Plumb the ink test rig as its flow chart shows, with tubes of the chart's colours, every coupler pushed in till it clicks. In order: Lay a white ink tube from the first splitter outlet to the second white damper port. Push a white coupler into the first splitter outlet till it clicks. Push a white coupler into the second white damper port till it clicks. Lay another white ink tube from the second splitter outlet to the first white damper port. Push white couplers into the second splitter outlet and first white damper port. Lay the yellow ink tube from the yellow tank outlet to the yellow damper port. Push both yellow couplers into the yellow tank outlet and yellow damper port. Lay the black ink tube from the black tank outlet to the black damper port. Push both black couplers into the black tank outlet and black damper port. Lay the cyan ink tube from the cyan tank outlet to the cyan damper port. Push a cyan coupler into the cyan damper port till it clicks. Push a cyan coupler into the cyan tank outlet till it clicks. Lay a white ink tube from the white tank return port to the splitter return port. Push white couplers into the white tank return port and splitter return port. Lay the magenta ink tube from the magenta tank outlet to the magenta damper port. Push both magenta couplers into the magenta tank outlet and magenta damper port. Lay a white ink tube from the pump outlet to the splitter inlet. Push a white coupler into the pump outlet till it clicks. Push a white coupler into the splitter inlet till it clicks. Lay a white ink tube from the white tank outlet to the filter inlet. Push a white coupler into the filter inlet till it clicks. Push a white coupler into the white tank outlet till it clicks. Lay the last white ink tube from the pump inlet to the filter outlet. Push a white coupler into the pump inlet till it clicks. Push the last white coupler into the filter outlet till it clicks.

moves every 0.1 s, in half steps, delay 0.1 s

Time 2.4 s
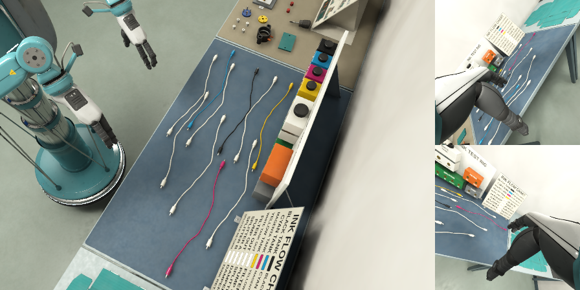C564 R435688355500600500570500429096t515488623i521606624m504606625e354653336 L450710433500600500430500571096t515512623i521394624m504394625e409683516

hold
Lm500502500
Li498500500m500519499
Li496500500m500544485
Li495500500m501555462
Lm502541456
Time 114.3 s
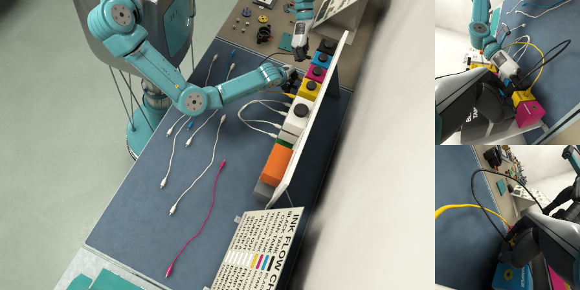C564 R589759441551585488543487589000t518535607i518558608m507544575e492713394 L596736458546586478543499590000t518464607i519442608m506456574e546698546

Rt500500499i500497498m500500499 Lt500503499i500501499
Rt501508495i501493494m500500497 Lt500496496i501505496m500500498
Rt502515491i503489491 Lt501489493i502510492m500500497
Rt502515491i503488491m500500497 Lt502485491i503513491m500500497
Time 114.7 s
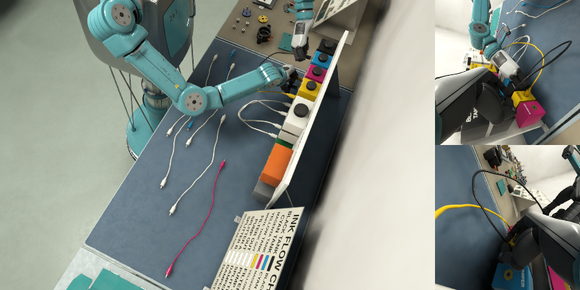C564 R589759441551585488543487589000t518535606i519554608m507544573e492713394 L596736458546586478543499590000t517465606i519445607m506456574e546698546

Rt502515492i503485491m500500497 L500498500t502486492i503513492m500500497
R500496500t501512495i502488494m500500497 L502496500t501489494i502511494m500500497
R503494496t501507497i502492496m500500497 L504492499t501493497i502508497m500500497
R507496493m500500497 L508494497t501494497i501507497m500500497
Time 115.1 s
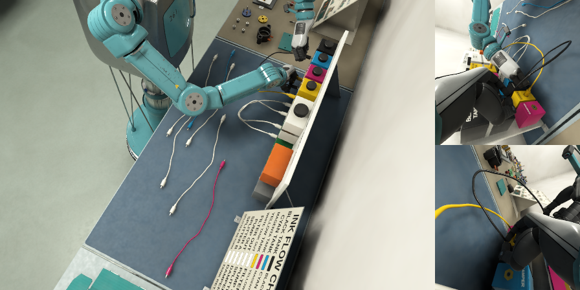C564 R589759441551585488543487589000t518536606i519553608m507544570e492713394 L596736458546586478544499590000t518464605i519445607m506456570e546698546

R512498490m500500497 L513496494t501493497i500508496m500500497
R516500488t500510496i499491495m500500497 L517498494t500491496i500510495m500500497
R518502486t499511495i499490494m500500497 L519500495t500489494i501511493m500500497
R516502486t499513494i499489493 Lt500487493i501512492m500500497
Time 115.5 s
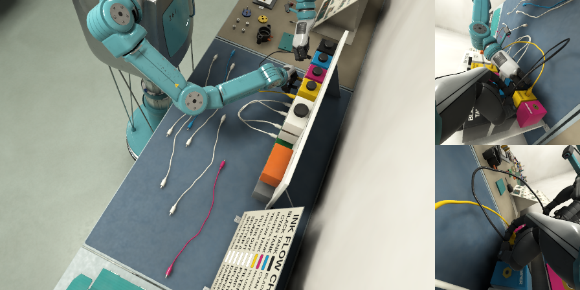C564 R589758440551585488543487589000t520535606i523553608m507544566e492712394 L597735457546586478544500590000t519464606i520446608m506456566e547698545

Rt499514493i498487492m500501498 Lt500486492i501514491m500499498
Rt500515492i501485490 Lt500484491i502515490m500499498
R516496486t501516491
hold
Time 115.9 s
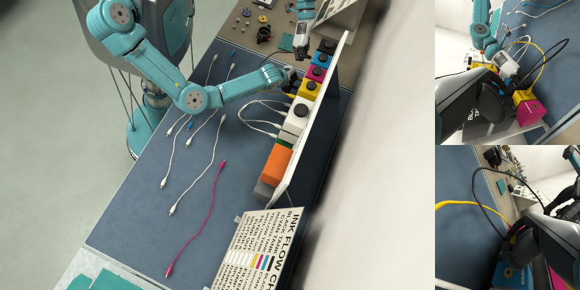C564 R589759440551586489543487590000t518536605i520553608m507545563e493712394 L597735457546586478544500590000t519464606i520446608m506455563e547698544

Ri503484489 L519498497t501484491
R518496486498502498500
hold
hold
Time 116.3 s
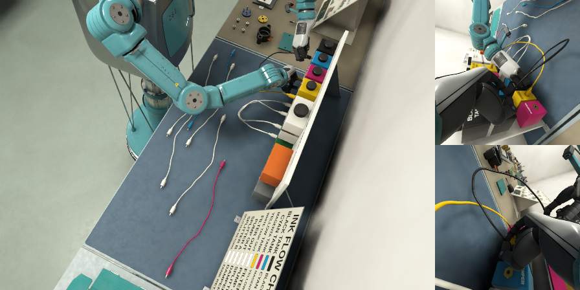C564 R589759440551585488543487590000t518536605i519553608m507545563e493712394 L597735457546586478544500590000t519464606i519446608m506455562e547698544

R523496481 L523498493
R527494478 L529498492
R527496478 L534498491498498498500
R530498474 L536498491
